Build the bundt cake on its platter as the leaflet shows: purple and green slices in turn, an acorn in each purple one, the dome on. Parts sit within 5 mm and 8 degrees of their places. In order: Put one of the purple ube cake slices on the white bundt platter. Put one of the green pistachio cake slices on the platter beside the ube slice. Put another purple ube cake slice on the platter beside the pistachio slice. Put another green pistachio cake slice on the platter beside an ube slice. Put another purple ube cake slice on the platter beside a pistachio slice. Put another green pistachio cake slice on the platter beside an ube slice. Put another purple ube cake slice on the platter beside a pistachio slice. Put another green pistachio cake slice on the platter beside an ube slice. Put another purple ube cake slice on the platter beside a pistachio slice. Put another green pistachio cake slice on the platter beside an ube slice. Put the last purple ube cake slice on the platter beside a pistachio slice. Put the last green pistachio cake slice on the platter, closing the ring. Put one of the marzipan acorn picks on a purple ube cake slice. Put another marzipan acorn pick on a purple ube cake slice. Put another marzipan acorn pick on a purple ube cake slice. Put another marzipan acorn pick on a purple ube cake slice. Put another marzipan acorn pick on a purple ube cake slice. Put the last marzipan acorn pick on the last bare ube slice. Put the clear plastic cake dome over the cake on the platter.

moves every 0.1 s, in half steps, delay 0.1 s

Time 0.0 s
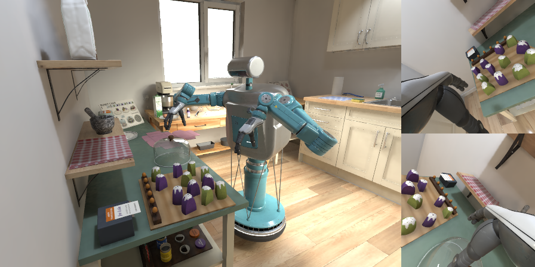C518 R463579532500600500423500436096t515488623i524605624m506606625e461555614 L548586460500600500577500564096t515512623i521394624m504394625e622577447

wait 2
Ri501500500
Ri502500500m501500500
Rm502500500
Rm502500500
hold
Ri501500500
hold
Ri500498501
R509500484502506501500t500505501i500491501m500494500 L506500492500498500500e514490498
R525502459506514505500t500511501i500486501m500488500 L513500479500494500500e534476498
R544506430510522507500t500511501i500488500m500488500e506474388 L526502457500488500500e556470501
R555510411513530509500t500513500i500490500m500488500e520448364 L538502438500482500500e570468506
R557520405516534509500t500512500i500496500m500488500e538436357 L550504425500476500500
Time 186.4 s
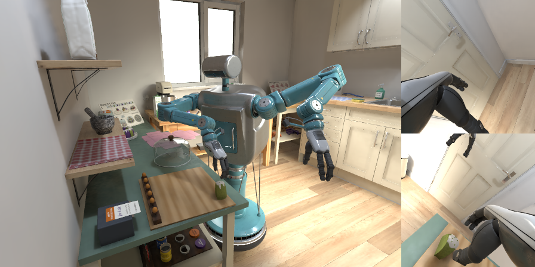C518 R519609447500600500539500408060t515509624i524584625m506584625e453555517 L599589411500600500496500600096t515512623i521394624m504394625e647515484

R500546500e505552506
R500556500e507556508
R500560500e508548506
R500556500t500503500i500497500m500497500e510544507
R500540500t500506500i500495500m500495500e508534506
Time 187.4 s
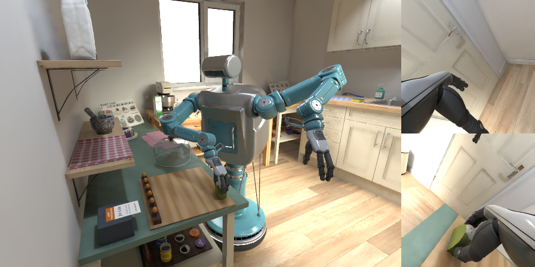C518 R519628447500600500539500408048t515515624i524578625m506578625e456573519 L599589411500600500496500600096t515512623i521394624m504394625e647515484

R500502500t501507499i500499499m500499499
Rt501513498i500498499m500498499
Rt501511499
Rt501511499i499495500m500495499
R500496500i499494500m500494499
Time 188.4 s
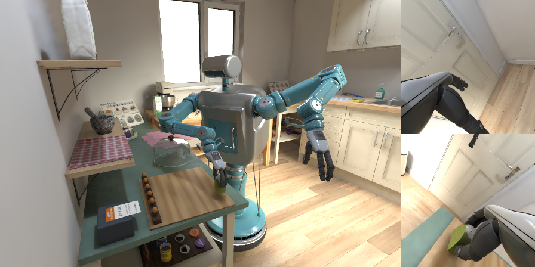C518 R517619449500600500537500407043t515518624i523575625m506575625e453569520 L599589411500600500496500600096t515512623i521394624m504394625e647515484

R411450564501526498500t500511498i500495499m500495499e420468558
R400472573503530500500
R396486575502530501500
R396494575502530501500
R394500576502530501500
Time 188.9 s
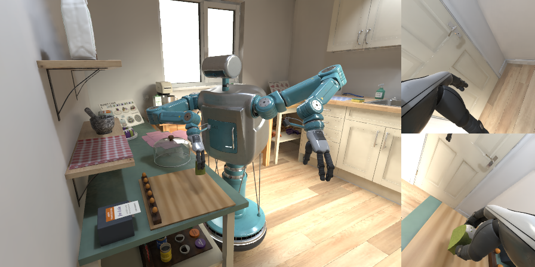C518 R491607467500600499512499401041t515519624i524574625m506575625e429563541 L599589411500600500496500600096t515512623i521394624m504394625e647515484

R393502575503530500500e444494603
R393502575503530500500e454488607
R394500574502530501500e463490612
R394500574500530500500e473490614
R394502571500530500500e482488616
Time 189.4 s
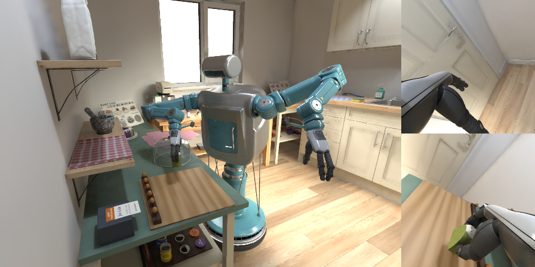C518 R462607487500600500484500401040t515519624i524574625m506574625e417561571 L599589411500600500496500600096t515512623i521394624m504394625e647515484

R394500571502530501500
R394500574502530501500
R397500576502530501500
R399500580503530500500
R403500582500532500500
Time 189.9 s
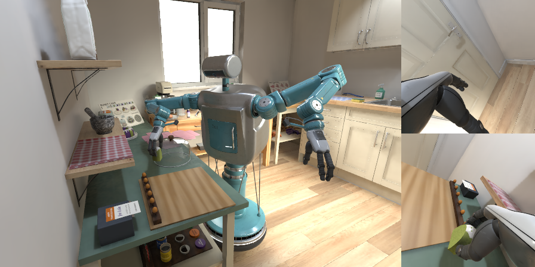C518 R437607505500600500460500408040t515519624i524574625m506574625e417558595 L599589411500600500496500600096t515512623i521394624m504394625e647515484

R408500589500532500500
R414500593502532501500
R422498599502532501500
R430500605500532500500
R440500612500530500500
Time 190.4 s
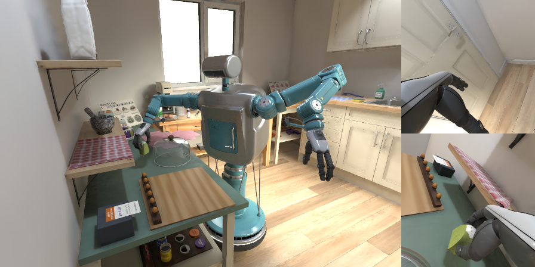C518 R411607532500600500433500426040t515519624i524574625m506574625e430551626 L599589411500600500496500600096t515512623i521394624m504394625e647515484

R446500617502530501500e567476581
R455498619502530501500e571480572
R461500620500530500500e574480562
R464500617500530500500e571478552
R467500610503528500500t502509499i500495499m500495499e562482541
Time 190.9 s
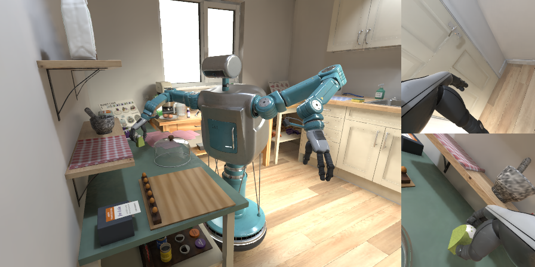C518 R399607561500600500417500445040t515519624i524574625m506574625e445546642 L599589411500600500496500600096t515512623i521394624m504394625e647515484

R473498584502522501500
R479498556500514500500
R487500528500506500500
hold
hold
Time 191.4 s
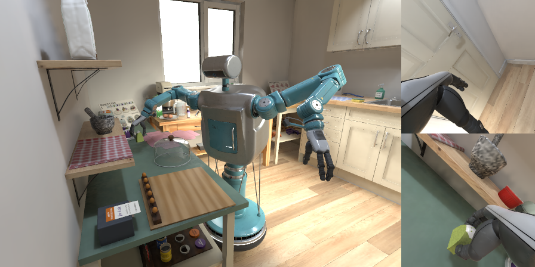C518 R392607580500600500408500460040t516519624i524574625m507574625e456543648 L599589411500600500496500600096t515512623i521394624m504394625e647515484

hold
B499497500
B496488500
B491477500
B487466500
Rt500510499 B484456499
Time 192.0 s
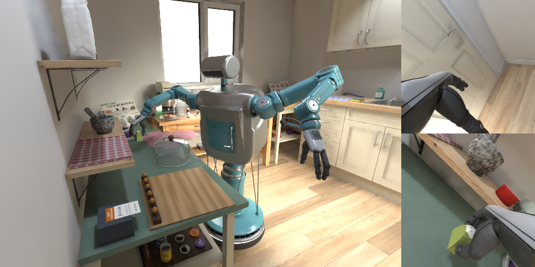C518 R390606585500600501408500460040t516519624i524574625m507574625e453543653 L596589415500600500496500600096t515512623i521394624m504394625e644515489

B481449499
B479445500
B478442500
B479443500
B480446500
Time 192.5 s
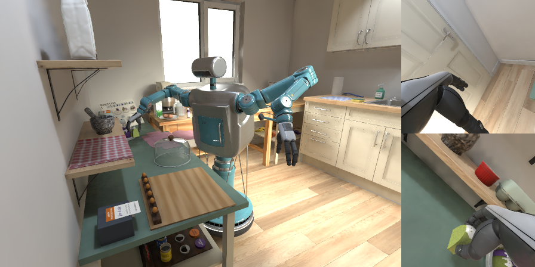C518 R375606612500600500408500460039t515519625i524574625m507574625e439543680 L581589442500600500496500600096t515512623i521394624m504394625e629515516

B482451499
B484459499
B488469500
B492479500
B497491500
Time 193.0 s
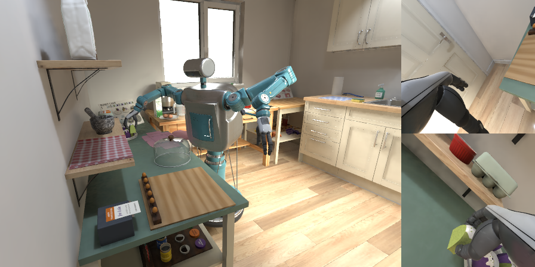C518 R361607636500600500408500460039t515519625i524574625m507574625e426543704 L568588467500600500496500600096t515512623i521394624m504394625e616515539

hold
hold
hold
hold
hold
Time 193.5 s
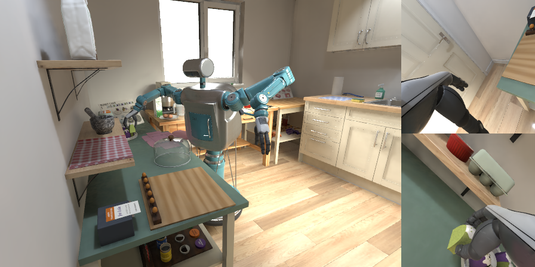C518 R361606638500600500408500460039t515519625i524574625m507574625e424543706 L567589468500600500496500600096t515512623i521394624m504394625e615515541

hold
hold
R494498525500504500500
R485498554500510500500
R467498572500516500500
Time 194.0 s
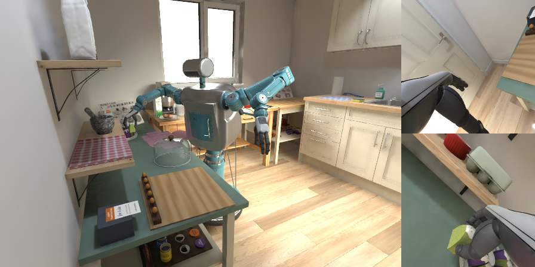C518 R359606641500600500407500462039t515519625i524574625m507574625e425542706 L567589468500600500496500600096t515512623i521394624m504394625e615515541

R443498577500522500500
R422498569500524500500e483508493
R410498558500524500500e465516484
R403500551500524500500
R401500547502524501500
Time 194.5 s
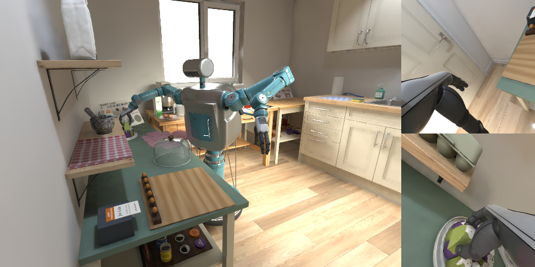C518 R341606659501600500402500482039t515519625i524574625m507574625e424542706 L567589468500600500496500600096t515512623i521394624m504394625e615515541

R403500548502524501500
R403498551500524503500
R403498551500524503500
R410500545502522501500
R431500534502518501500
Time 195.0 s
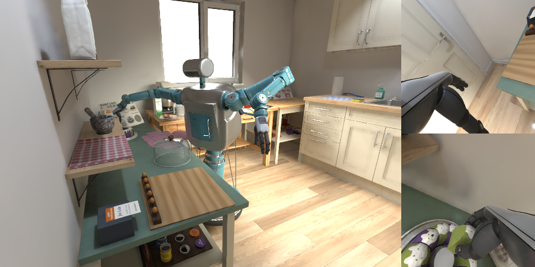C518 R315606673500600499400501503039t515519625i524574625m507574625e409547696 L567589468500600500496500600096t515512623i521394624m504394625e615515541

R452500522500512503500
R473498513500506503500
R486498505
R494500501502502501500
hold
